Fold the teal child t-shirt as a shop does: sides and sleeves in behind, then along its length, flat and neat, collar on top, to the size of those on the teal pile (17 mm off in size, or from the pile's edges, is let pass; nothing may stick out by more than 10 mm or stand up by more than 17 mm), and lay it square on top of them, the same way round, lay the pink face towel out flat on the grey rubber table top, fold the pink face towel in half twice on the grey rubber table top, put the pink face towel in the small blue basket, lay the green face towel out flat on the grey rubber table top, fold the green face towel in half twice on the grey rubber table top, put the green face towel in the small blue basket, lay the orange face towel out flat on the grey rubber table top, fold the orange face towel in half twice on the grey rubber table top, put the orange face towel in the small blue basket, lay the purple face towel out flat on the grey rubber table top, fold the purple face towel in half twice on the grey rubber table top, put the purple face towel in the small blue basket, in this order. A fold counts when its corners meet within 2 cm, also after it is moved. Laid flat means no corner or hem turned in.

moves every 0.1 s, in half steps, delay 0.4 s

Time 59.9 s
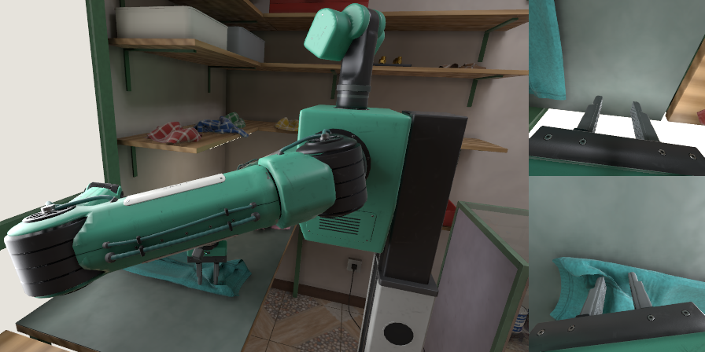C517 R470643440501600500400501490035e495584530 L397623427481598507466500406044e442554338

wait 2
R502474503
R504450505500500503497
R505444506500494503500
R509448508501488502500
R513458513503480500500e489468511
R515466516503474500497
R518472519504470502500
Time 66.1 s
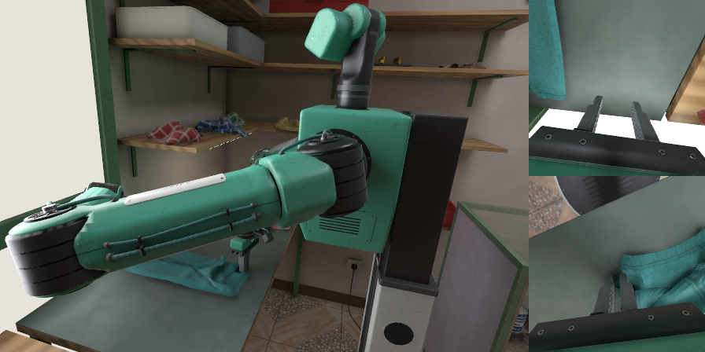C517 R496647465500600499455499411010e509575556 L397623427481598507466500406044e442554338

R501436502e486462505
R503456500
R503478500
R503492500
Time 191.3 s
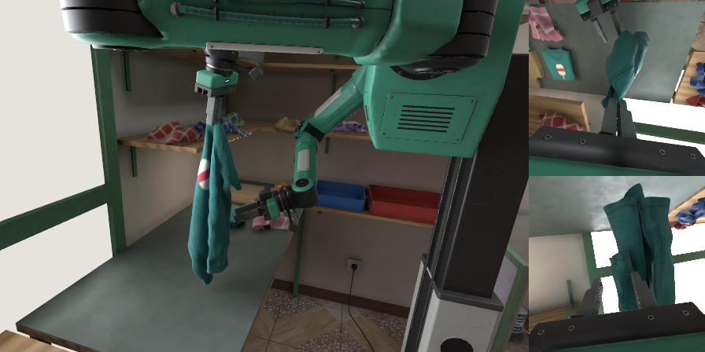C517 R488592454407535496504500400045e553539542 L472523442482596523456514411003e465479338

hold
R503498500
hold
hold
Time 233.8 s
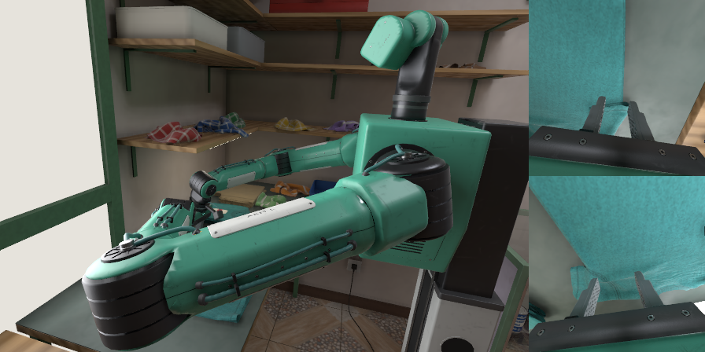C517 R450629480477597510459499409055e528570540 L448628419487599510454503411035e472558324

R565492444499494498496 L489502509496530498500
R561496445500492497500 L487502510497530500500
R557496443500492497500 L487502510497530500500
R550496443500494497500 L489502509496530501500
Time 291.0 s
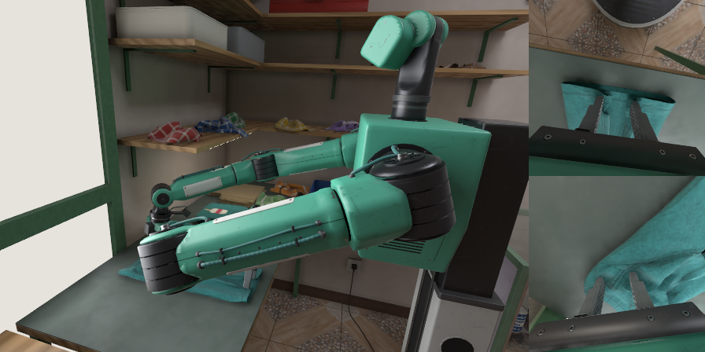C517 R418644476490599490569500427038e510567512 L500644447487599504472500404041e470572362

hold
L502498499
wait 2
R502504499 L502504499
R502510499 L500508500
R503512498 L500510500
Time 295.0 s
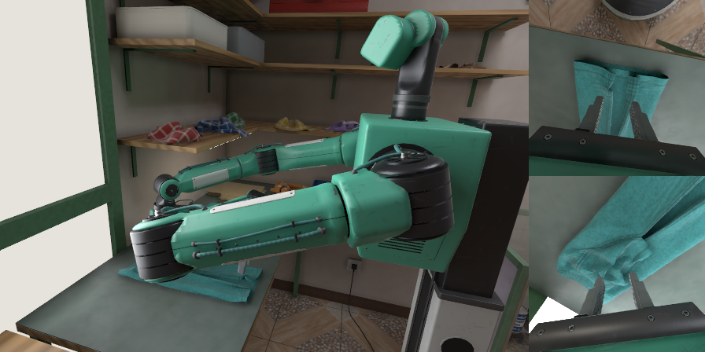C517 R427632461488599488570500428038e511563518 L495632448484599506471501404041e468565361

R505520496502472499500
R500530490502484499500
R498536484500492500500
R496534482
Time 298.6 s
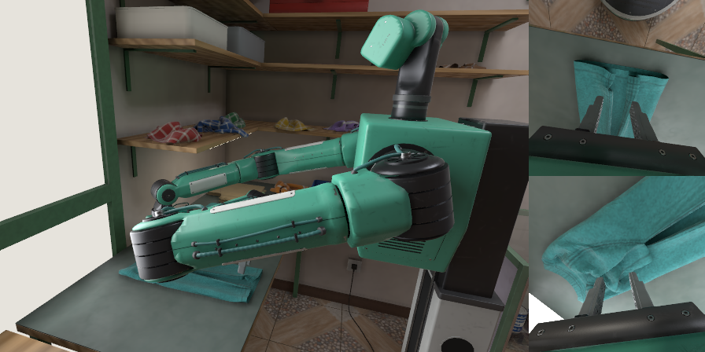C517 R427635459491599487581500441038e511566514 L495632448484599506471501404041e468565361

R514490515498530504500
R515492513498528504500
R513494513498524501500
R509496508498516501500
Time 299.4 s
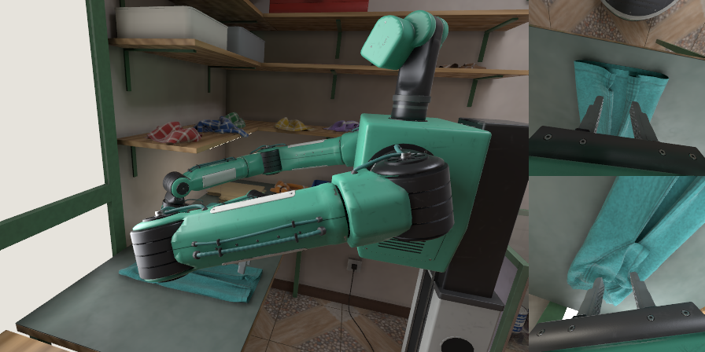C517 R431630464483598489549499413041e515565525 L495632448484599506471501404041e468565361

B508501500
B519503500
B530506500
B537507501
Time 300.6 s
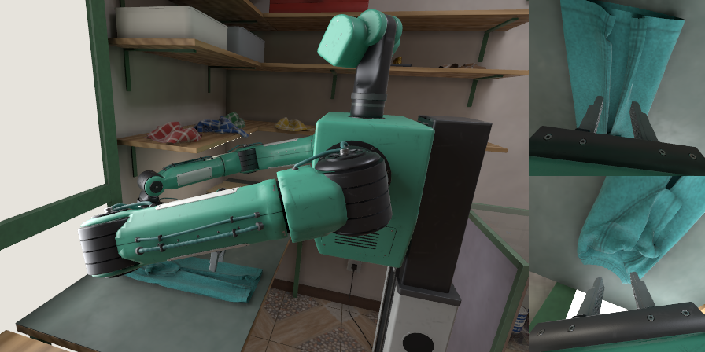C517 R410630466482598489548499412041e495565529 L474633450484599505472501404041e447565363

hold
hold
hold
hold
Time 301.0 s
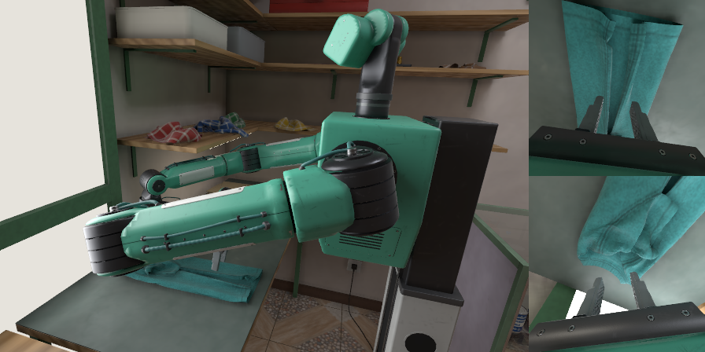C517 R411629466482598489548499412041e495565528 L475632450484598506472501404041e448565363

hold
R502498503500496500500 L484494489500508500500
R505498509500492500500 L466488479500516500500
R505498516502488499500 L447482468500524500500
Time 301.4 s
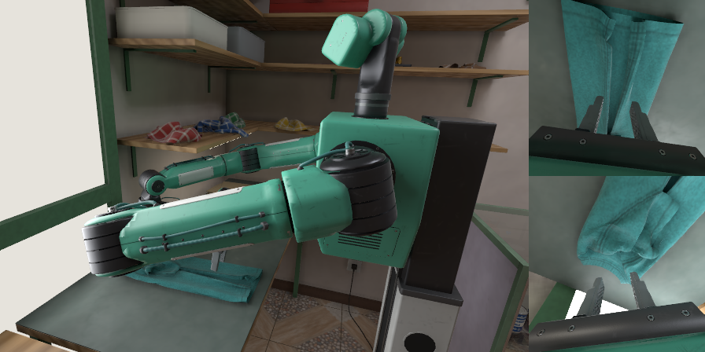C517 R411629466482598489548499412041e495565528 L475632450484599506472501404041e448565363

R506498518502484499500 L436478461501530502500
R505498519502484499500 L432478462501532502500
R505498519502484499497 L432480464500534500497
R505498519502484499497 L435484469498534501500
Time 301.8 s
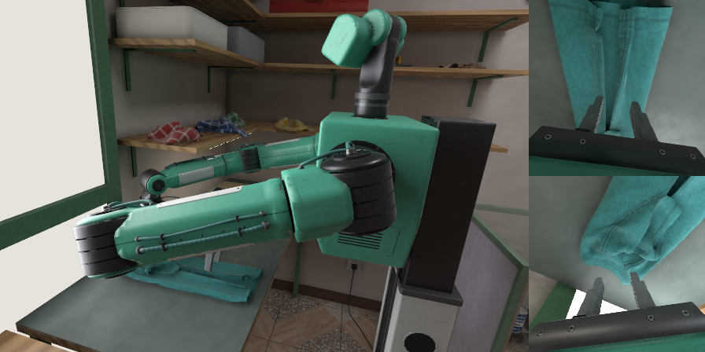C517 R411630467482598489550499414041e496565529 L471631448484599506466501406041e447563359

R505498519502484499500 L438486475498532501500e502472463
R505498516502484499500 L440488481500532500500e502476470
R504500515502484499500 L442490487500532500500e501478479
R503500513502484499500 L448492495500532503500e500486490
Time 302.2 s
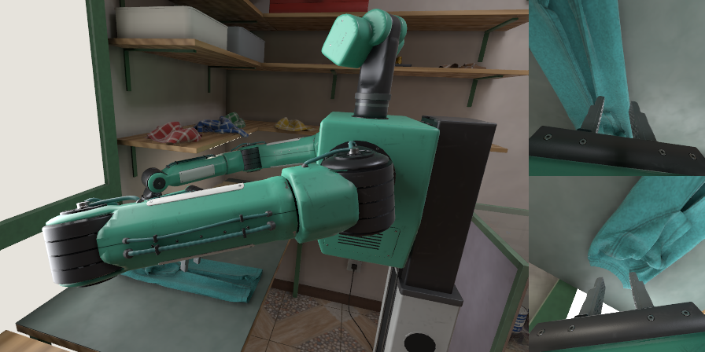C517 R412630471485598488560499420038e497565531 L456627440486598510445501417038e447556345

R501498512502484499500 L448494502500534503500
R503498510500484500500 L452498510500534500500
R502500509500484500500 L454500516498532501500
R502500509502484499500 L458502518498532501500
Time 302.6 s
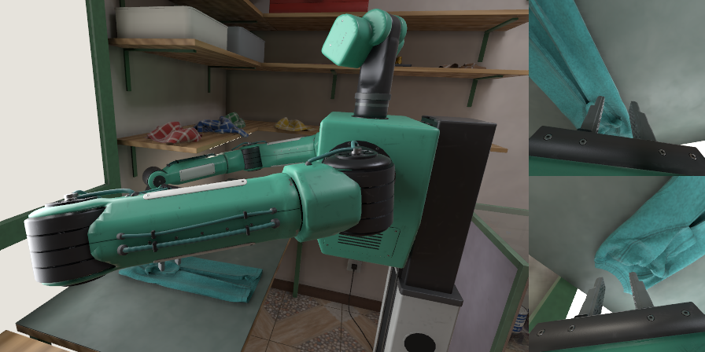C517 R412630475488598487571500429038e498564533 L441624435489599513424501435038e447550338

R501500507502482499500 L458502518498534501500
R499500506503482500500 L458504518498534501500
R501500504503484500500 L459504519500532500500
R501502507500484500500 L460506521499532498500
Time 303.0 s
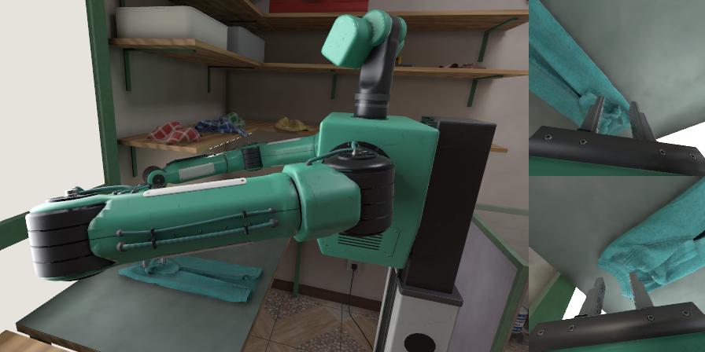C517 R412630477489598486578500437038e498564533 L432624437492599515411500454038e447549339

R501502507500484500500 L459508519498532501500e495504542
R499504506502484499500 L459510522498532501500
R498504507502484499500 L460510524498532501497
R498506507500484500500 L460514524498534501500
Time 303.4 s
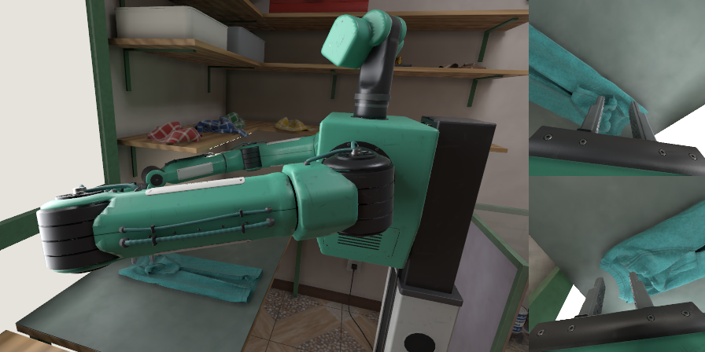C517 R412630479492599487586500450038e497564532 L421626442497599516402500480038e446550345

R498506507500484500497 L460516524498534501500
R496508508502484499500e491496485 L461518525498532501500
R495510506503486500500 L460520526500528500500
R493514508501492502500 L467526523500518500500
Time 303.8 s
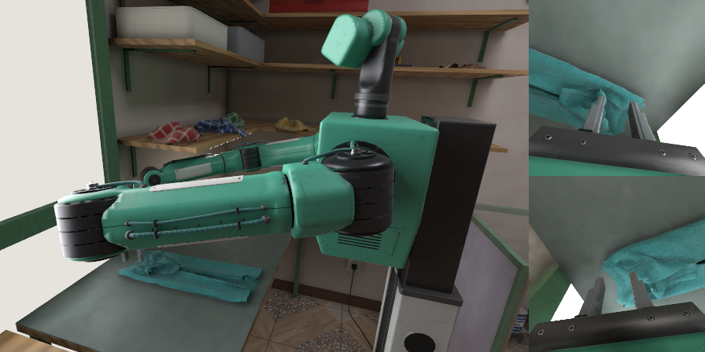C517 R411632481494599486592500461038e497564531 L411628447501599515400500505035e445552354

R495520506 L481530518
R498514504 L493520511
hold
hold
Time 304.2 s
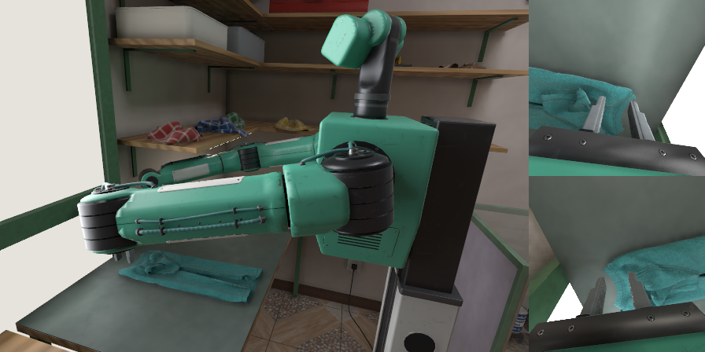C517 R409634482496599487595500470035e495564530 L403632452505599514403501526035e446556366

hold
R496506501 L494504499
R488514501502500499500 L487514500500500503500
R487524500 L487524500
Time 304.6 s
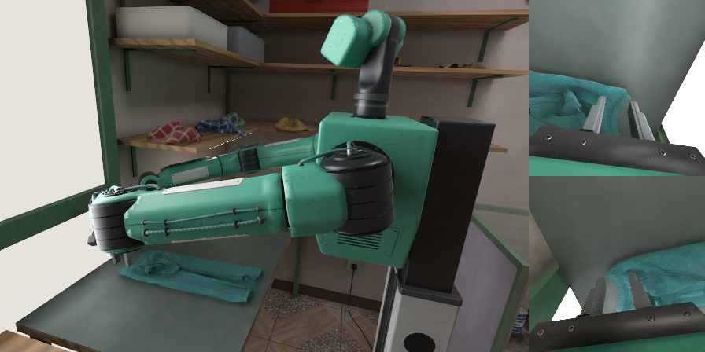C517 R408637483496599486596500471035e495565529 L400637455505599513404501529035e447559371

R493530501 L492530499
R497528500 L497526500
R501520502 L500518500
R503508500 L502506499e504500512
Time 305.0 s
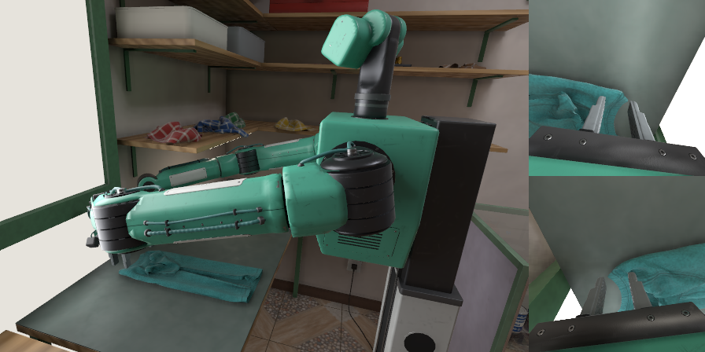C517 R407639483496599487596500471035e494566526 L398638455504599513404500529035e447560373

hold
hold
hold
hold
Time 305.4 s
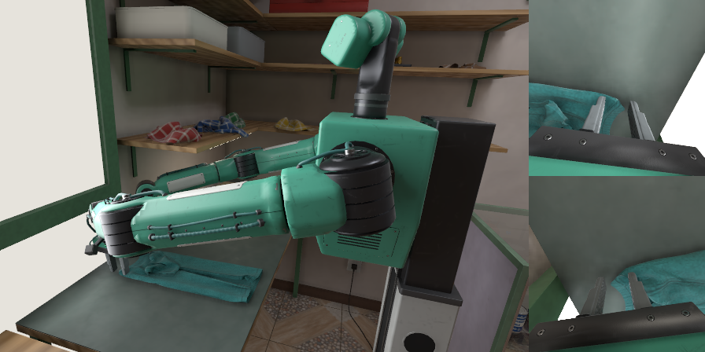C517 R406645484496599487596500471035e494569523 L397645455504599513404500529035e448564376

R502498499
R502500499 L503500500
R503504498 L503502500
R503506498 L503504500
R502504499
R502504499 L503502500
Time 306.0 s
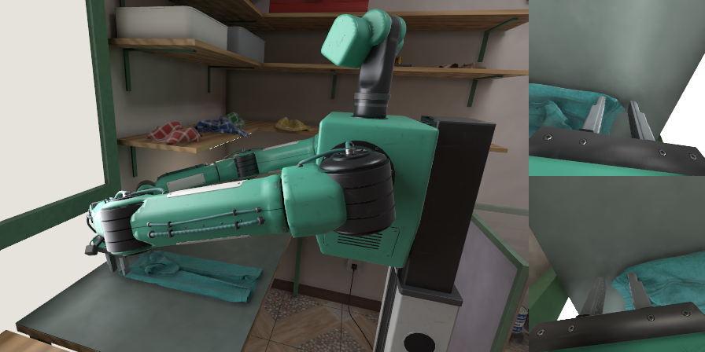C517 R405645484496599487596500471035e493569523 L397644455503599513404500529035e448563376

R502506499
R502506499 L503502500
hold
L502504499
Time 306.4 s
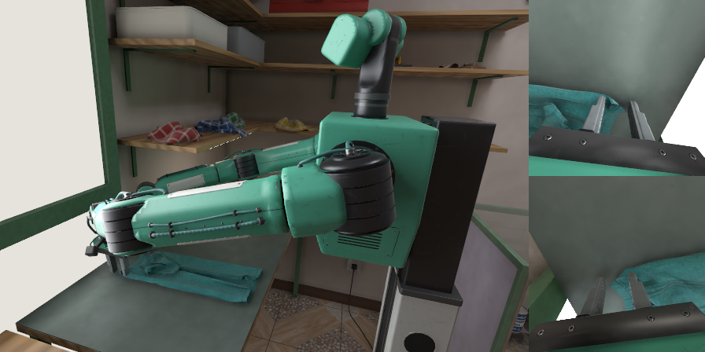C517 R405646483496599487596500471035e493570522 L397645455504599513404500529035e449563376

hold
hold
R502506499498500494500 L502506499498498494500
R502506499495500491500 L503506500499498488500
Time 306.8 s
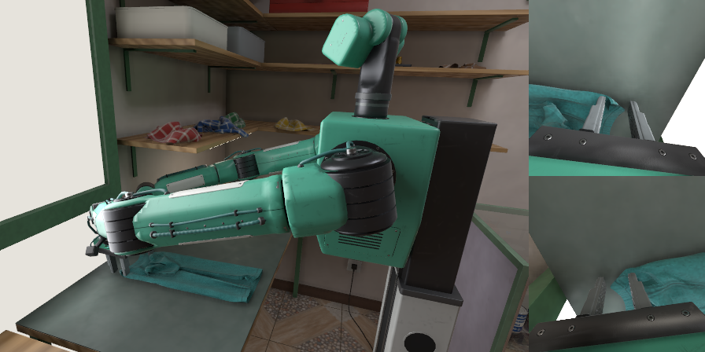C517 R405647483497599487596499472035e493570521 L397645455504599513404500529035e449563377

R502506499 L502506499498500491500
R504504499499500498500
L504504499500500500500
R502504499
hold
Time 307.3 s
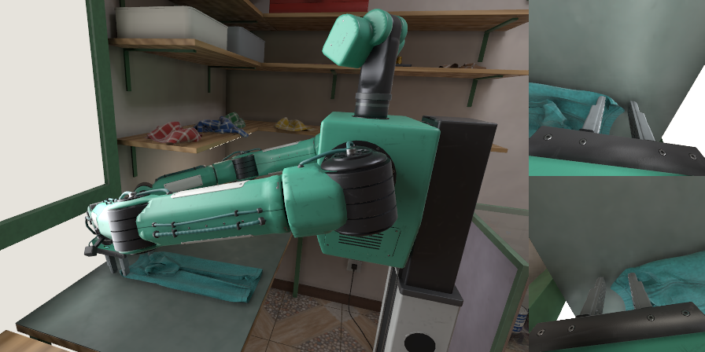C517 R405647483500599486596496472035e492570518 L397646455507599512404503528036e449564380

R503504498500500500496 L504504499500500500496
hold
R506504498500500503495 L506504498500500500494
R508504497 L508504497
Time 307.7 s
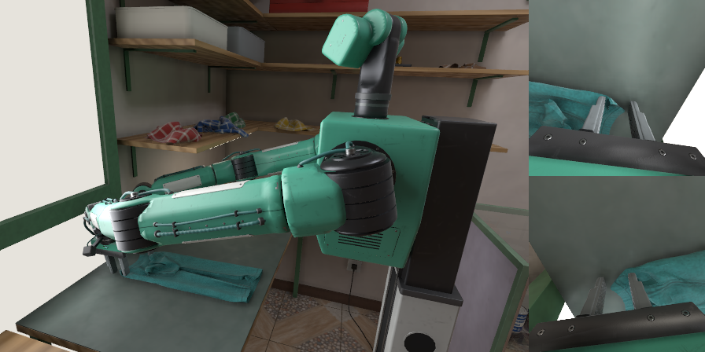C517 R405647483502599485596494472035e492570518 L397646455510599512404506528036e450565381

R506506498501500502496 L508504497501500502494
R509506498500500500500 L508504497
R508506497500500500494 L508504497500500500496
R509504498 L509504498
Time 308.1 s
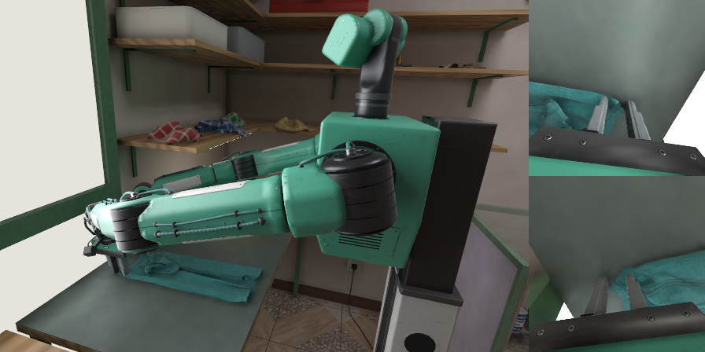C517 R406647483502599485596494472027e492570518 L397646455510599512404506528027e450565380

R507506499500500500496 L508506497500500500496
R508506497 L509504495
R508506497500502503496 L508504497500500500496
R510504497 L508504497
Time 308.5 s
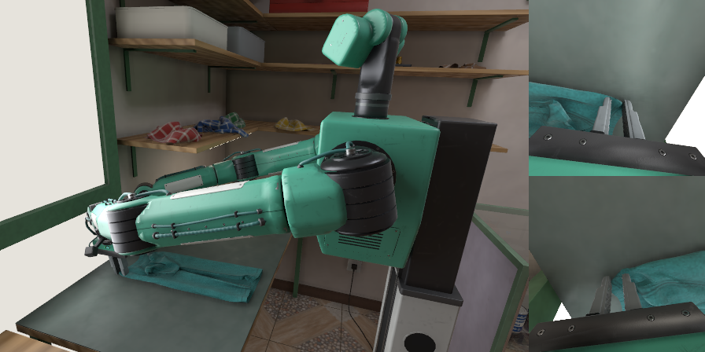C517 R407647483502599485596494472017e492570519 L398646455509599512404506528017e449564379

R509506498500500500497 L508506497500500500497
L508504497
R504506499 L506504498
hold
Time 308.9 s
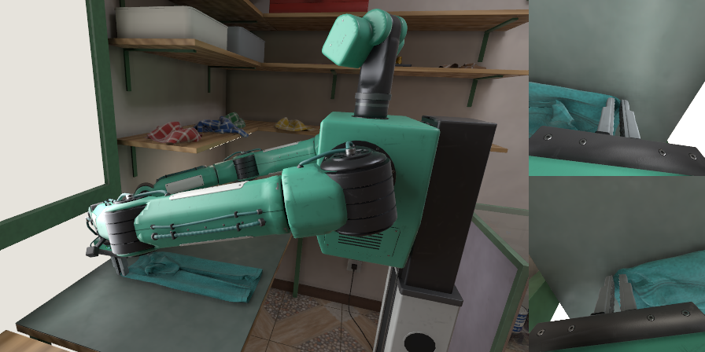C517 R408647483502599485596494472008e493571521 L399646454510599512404506528009e449564377

L506506498
R504504499
L506504498
hold
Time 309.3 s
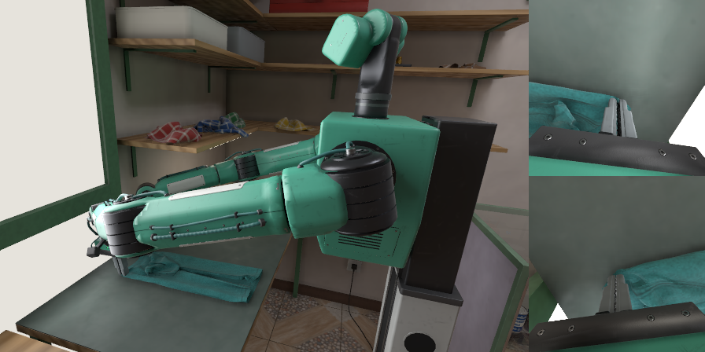C517 R409647482502599485596494472000e494571522 L400646454509599512404506528003e449564376

hold
R504506499
hold
hold
R504504499 L504506499
hold
R504506499
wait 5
L504504499
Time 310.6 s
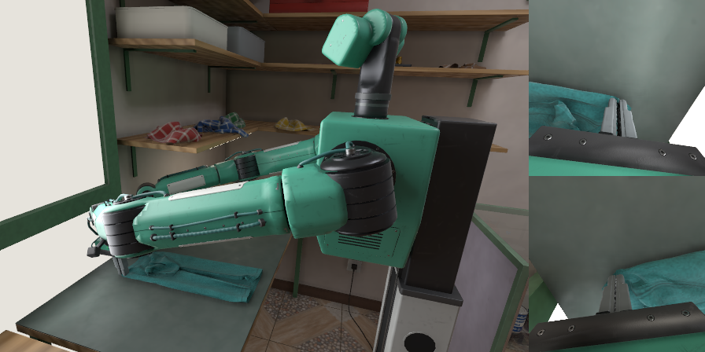C517 R409647482501599485596494472000e494571522 L400646454509599512404506528003e449564376

hold
R504504499
hold
hold
R504506499
hold
hold
L504506499
R504504499
hold
R504506499
hold
L504504499
hold
hold
hold
R504504499
L504506499
hold
R504506499
L503504498
hold
L504506499
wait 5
L504504499
R504504499
hold
R504506499
hold
hold
hold
R504492499500502500500
R504482499500506500507
R502476499499512498500
R502478499499518498514
R503484500499524498500
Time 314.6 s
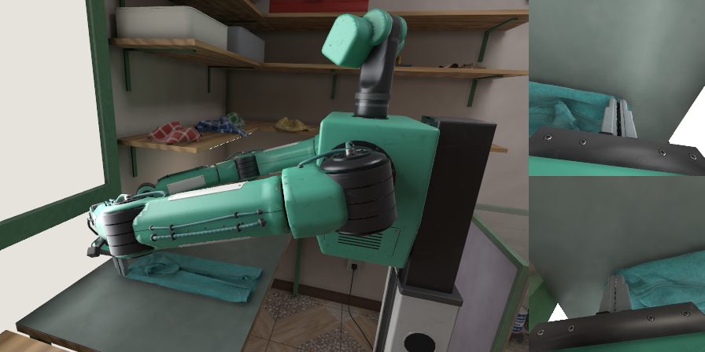C517 R409647482501599485596494472000e494571522 L400646454509599512404506528003e449564376

R504490505499528498510
R504494505498530497500
R505496504498532497510
R505496504499532498500
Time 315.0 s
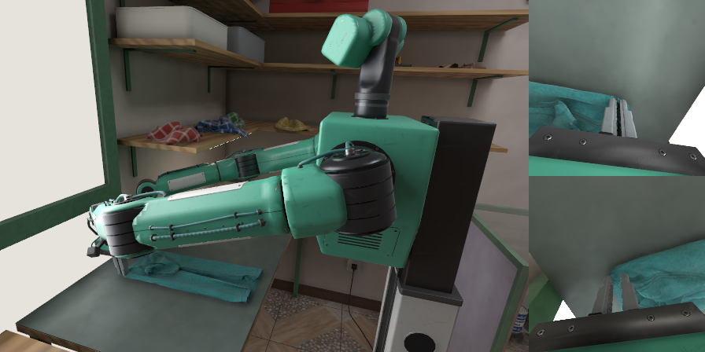C517 R409644482501599485594493466013e494569524 L400646454509599512404506528003e449564376

R505498504499530498504
R504504502500524497500
R502512499502516496500
R502516499504510495500e488498479
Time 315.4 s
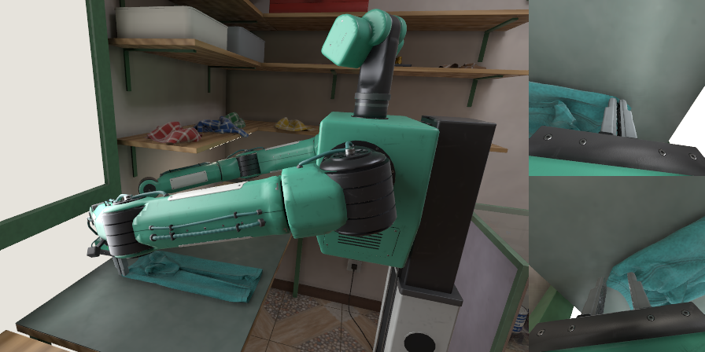C517 R409642483499599483582491444034e496570526 L400646454509599512404506528003e449564376

R503516500503506498500
R502508499
hold
hold
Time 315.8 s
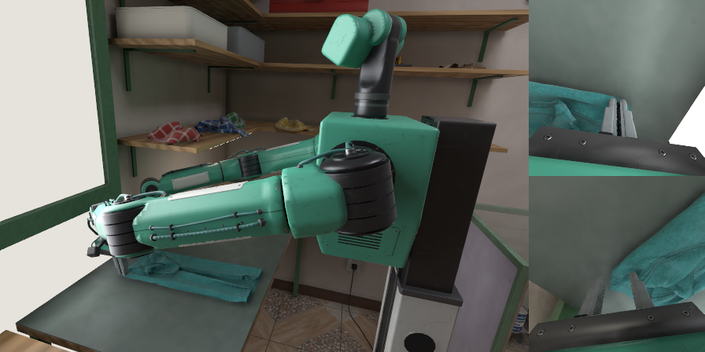C517 R410643484499599484570489430038e496571527 L400646454509599512404506528003e449564376

hold
R503500500
R502502499
R503506498
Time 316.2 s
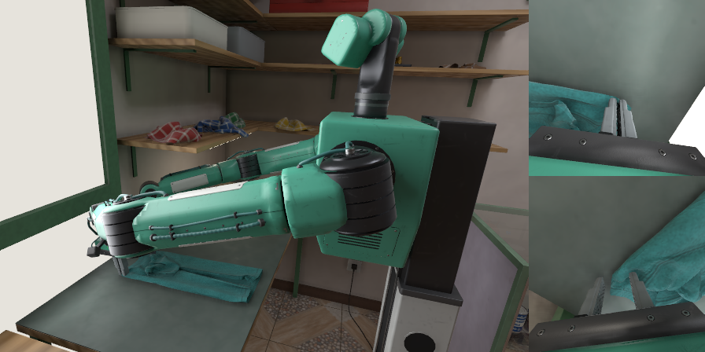C517 R410646484499599485568490428038e496571525 L400646454509599512404506528003e449564376

R503506498
R502506499
R502506499
R502508499
hold
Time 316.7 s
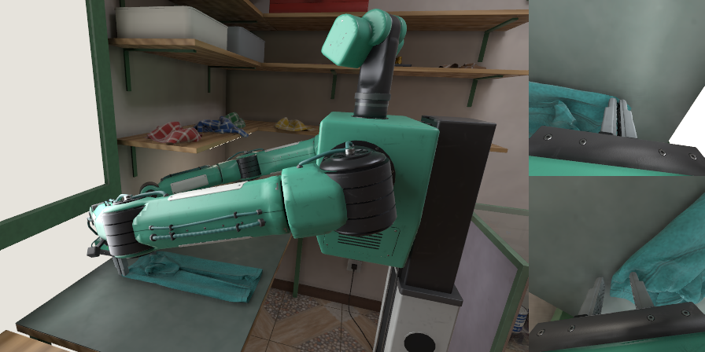C517 R410646483499599485568490428038e496571525 L400646454509599512404506528003e449564376

L503506498
R502506499
hold
hold
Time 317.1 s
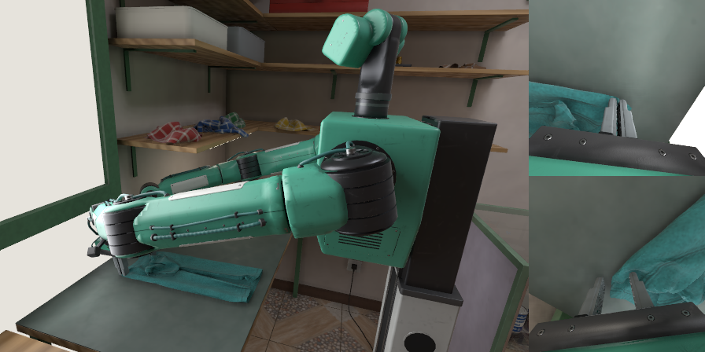C517 R410647483499599485568490428038e496571525 L400646454509599512404506528003e449564376

R503506498499500498495
R505506496
R506506495500500500490
R507506492
R506504495500500500494
R508504494
R506506495500500500496
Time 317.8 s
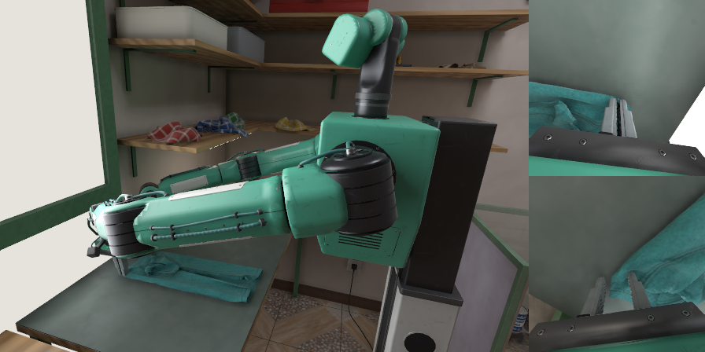C517 R410647483500599485568490428034e495571524 L400646454509599512404506528003e449564376

R508506494
R506506495500500500494
R508506494
R506506495500500500496 L504508499
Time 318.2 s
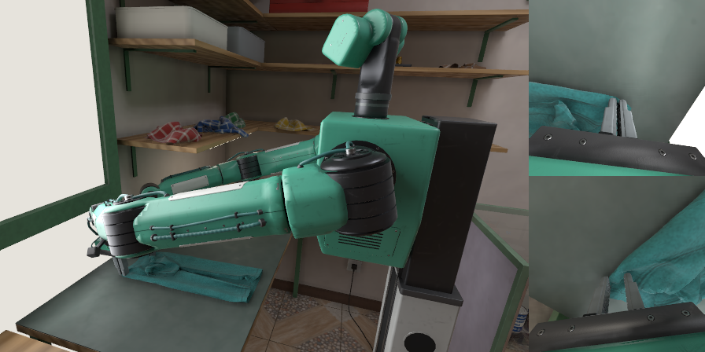C517 R411647482500599485568490428019e496572525 L400646454509599512404506528003e449564376

R508506494
R506508495500500500497 L503506498
R506506495
hold
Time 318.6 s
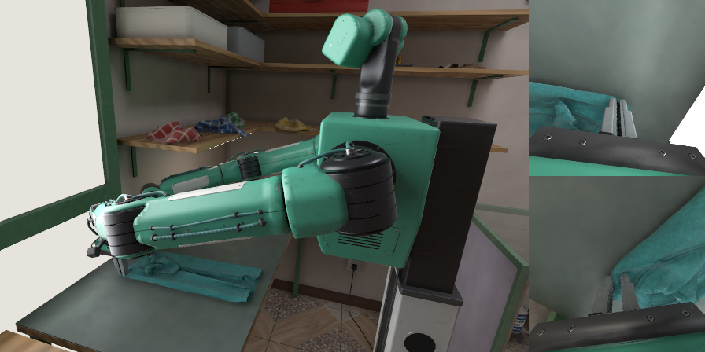C517 R412647481500599485568490428010e496572525 L400646454509599512404506528003e449564376

hold
hold
hold
hold
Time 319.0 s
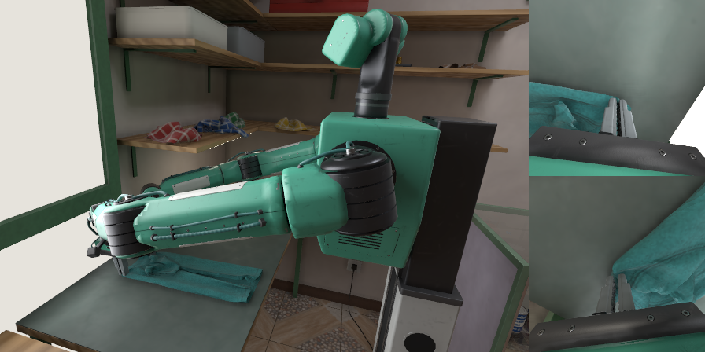C517 R412647481499599485568490428006e496572526 L400646454509599512404506528003e449564376

R506508498
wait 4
R504506499
hold
R503508498
hold
hold
hold
R506506498
hold
hold
